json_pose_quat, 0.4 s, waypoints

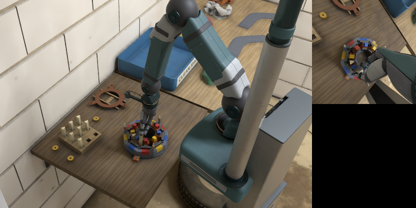R 398 94 113, -23 56 -80, 29 -74 -60, 7, tips 15 32 125, 25 53 126, 6 55 125. Base. Camera -300 812 1214, 48 -55 -68, -72 -70 5
{"arm": {"position": [0.398, 0.094, 0.113], "rotation": [0.312, -0.931, -0.180, 0.066], "gripper": 0.007, "thumb": [0.015, 0.032, 0.125], "index": [0.025, 0.053, 0.126], "middle": [0.006, 0.055, 0.125]}, "base": [0.000, 0.000, 0.000]}

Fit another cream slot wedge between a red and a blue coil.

{"arm": {"position": [0.396, 0.101, 0.101], "rotation": [0.311, -0.929, -0.188, 0.069], "gripper": 0.000, "thumb": [0.016, 0.038, 0.123], "index": [0.023, 0.049, 0.125], "middle": [0.006, 0.053, 0.124]}, "base": [0.000, 0.000, 0.001]}
